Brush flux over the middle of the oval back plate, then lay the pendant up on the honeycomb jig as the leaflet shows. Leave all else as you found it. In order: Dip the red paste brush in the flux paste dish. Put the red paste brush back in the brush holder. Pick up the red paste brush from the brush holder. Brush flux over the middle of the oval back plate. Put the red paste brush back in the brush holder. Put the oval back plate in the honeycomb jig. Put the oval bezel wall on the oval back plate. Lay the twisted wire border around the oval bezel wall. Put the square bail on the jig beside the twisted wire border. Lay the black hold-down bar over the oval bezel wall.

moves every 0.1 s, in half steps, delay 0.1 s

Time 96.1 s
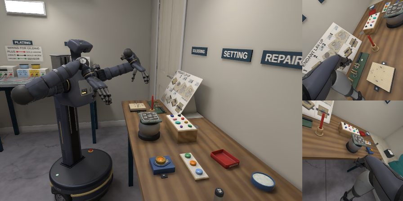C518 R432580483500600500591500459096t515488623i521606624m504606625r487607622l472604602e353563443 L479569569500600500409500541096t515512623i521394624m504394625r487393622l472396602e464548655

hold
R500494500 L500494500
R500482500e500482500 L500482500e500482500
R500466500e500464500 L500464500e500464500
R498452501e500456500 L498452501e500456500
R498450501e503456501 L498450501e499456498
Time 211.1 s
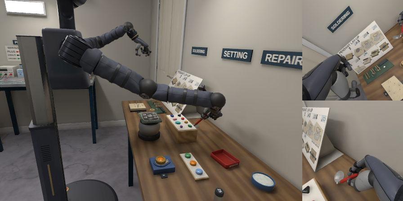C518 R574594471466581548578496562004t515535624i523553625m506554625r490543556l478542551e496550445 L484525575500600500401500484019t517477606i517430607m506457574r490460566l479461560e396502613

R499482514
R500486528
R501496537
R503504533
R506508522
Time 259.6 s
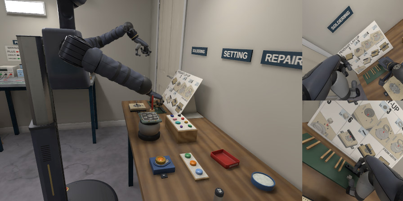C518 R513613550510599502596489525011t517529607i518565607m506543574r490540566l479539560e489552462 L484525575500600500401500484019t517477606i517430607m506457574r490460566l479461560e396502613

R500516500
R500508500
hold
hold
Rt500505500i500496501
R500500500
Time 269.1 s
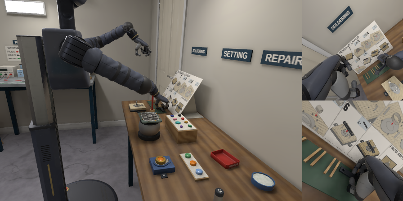C518 R522617547500600500597500523003t518533606i518558608m507544572r490540564l479539558e490551462 L484525575500600500401500484019t517477606i517430607m506457574r490460566l479461560e396502613

R500492500t500507497m500500497r500500497
R500482500m500500497l501501498
R500476500m500500497r500500497l500500498
R499476498
R499472498m500500497r500501497l500500498
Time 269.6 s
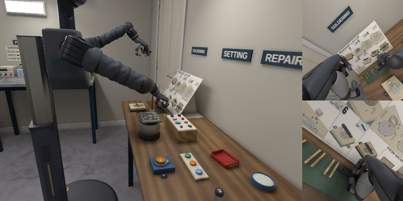C518 R522613547500600500597500523003t518533606i518558608m507544567r490540559l479540554e491550461 L484525575500600500401500484019t517477606i517430607m506457574r490460566l479461560e396502613

R500470500
R500480500m500500497l500501498
hold
Rm500501498r500501499l500501499
hold
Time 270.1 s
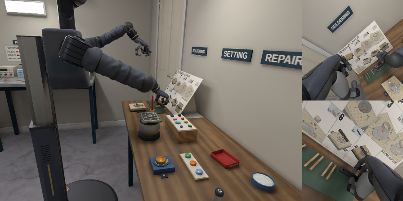C518 R522609547500600500597500523003t518533606i518558608m507545563r490541557l478541551e492548461 L484525575500600500401500484019t517477606i517430607m506457574r490460566l479461560e396502613

R496500500
R483496503r499501499l500501499
R464492505
R442488509e497500507
R426486512e493500511
R415484513501500502500e489504516
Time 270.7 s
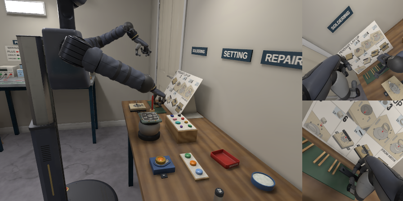C518 R512607549500600500597500523003t518533606i518558608m507545563r490542556l478542551e491549462 L484525575500600500401500484019t517477606i517430607m506457574r490460566l479461560e396502613

R412486513
R412488513
R412490513
R415494513
R424500513e476510530
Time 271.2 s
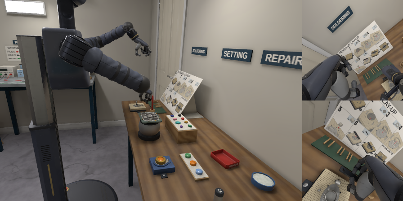C518 R488603552500600501597500523003t518533606i518558608m507545563r490542556l478542551e485552469 L484525575500600500401500484019t517477606i517430607m506457574r490460566l479461560e396502613

R442504509e481506523
R464504505e486506515
R480502502e492504507
Re497502502
hold
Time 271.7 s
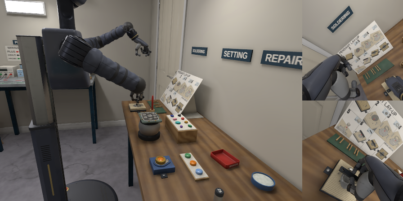C518 R476604554500600501597500523003t518533606i518558608m507545563r490542556l478542551e482554473 L484525575500600500401500484019t517477606i517430607m506457574r490460566l479461560e396502613

hold
R502506499501500502500
R502512499504500502500
R502512499
R502512499
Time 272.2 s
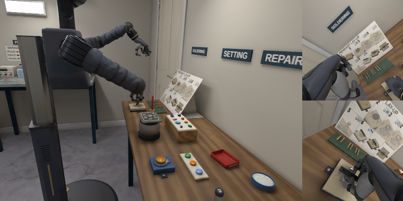C518 R476606554498600502597501523003t518533606i518558608m507545563r490542556l478542551e482555471 L484525575500600500401500484019t517477606i517430607m506457574r490460566l479461560e396502613

R500512500
R500512500
R500512500
R500512500
hold
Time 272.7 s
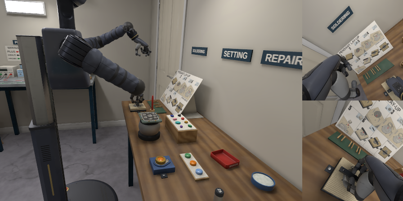C518 R477610554498600502597501523003t518534606i518558608m507545563r490542556l478542551e481556471 L484525575500600500401500484019t517477606i517430607m506457574r490460566l479461560e396502613

R500502500t500505498i501493497r500501500
Rt500502499i500498499
Rt500499500i500501500r500499500
Rt500497501i500502500r500499500
R500500500t500496500i500504500
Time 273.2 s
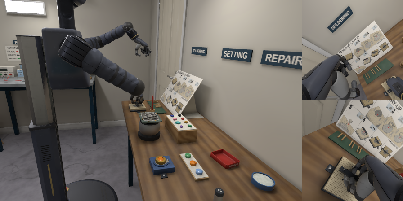C518 R476610554498600502597501523005t518532606i518560608m507545563r490542556l478542551e481556471 L484525575500600500401500484019t517477606i517430607m506457574r490460566l479461560e396502613

Rt500495501i499504500
Rt500497500i499505500m500499505r500499502l500498504
Rt500499500m500498507r500499506l501497504
Rm500498507r500499505l500499504
Rm499500506l501500502
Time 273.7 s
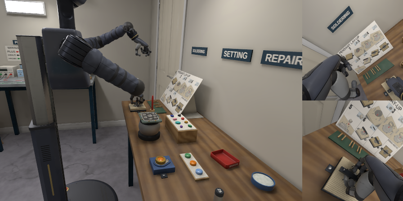C518 R476610554498600502597501523011t518528607i517566608m507542570r490541561l478540555e481556471 L484525575500600500401500484019t517477606i517430607m506457574r490460566l479461560e396502613

Rr500501504l501500502
Rm500501503
Rr500500502l500500502
R500496500r500500502l500500502
R500482500
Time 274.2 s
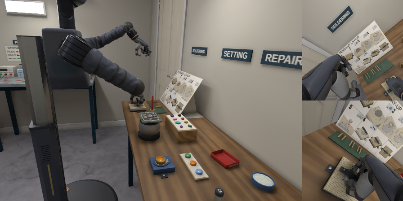C518 R477610554498600502597501523012t518528607i517566608m506543574r490541565l478540558e481556471 L484525575500600500401500484019t517477606i517430607m506457574r490460566l479461560e396502613

R498464497r500499501l500500502
R495454487r500499501e517480497
R488448477
R480440463l501499500
R473434451e531466486
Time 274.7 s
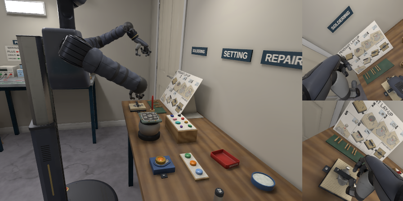C518 R473595548498600503597501523012t518528607i517566608m506543574r490540566l479539559e485552469 L484525575500600500401500484019t517477606i517430607m506457574r490460566l479461560e396502613

R471432447e535454488
R474438448e533446492
R478450459e527446495
R485466471e519454500
R492484486e510474501
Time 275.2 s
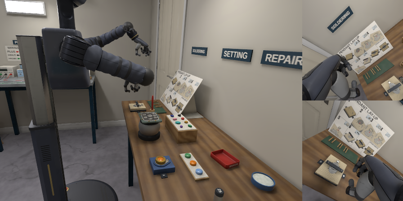C518 R467582537499600503597501523012t518528607i517566608m506543574r490540566l479539559e493539467 L484525575500600500401500484019t517477606i517430607m506457574r490460566l479461560e396502613

hold
hold
hold
hold
hold
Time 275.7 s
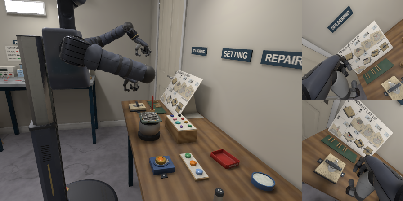C518 R467581537498600502597501523012t518528607i517566608m506543574r490540566l479539559e494538467 L484525575500600500401500484019t517477606i517430607m506457574r490460566l479461560e396502613

hold
hold
hold
hold
hold
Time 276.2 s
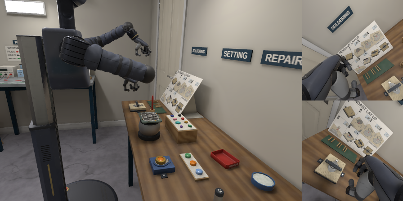C518 R467581537498600502597501523012t518528607i517566608m506543574r490540566l479539559e494538467 L484525575500600500401500484019t517477606i517430607m506457574r490460566l479461560e396502613

done
